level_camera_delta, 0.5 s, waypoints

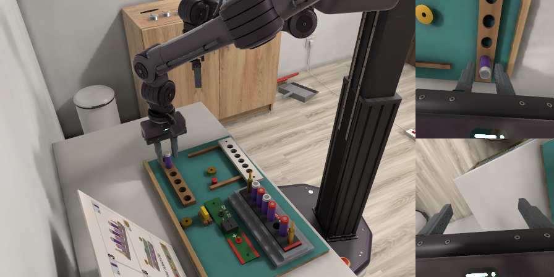R -56 557 1057, 0 100 0, 11 0 -99, 110. L -135 650 765, 0 100 0, -90 0 -43, 32. Base. Camera 717, -2 61 79, 100 3 0

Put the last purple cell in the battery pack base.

R500500500 L500503500500500500468 B500500500
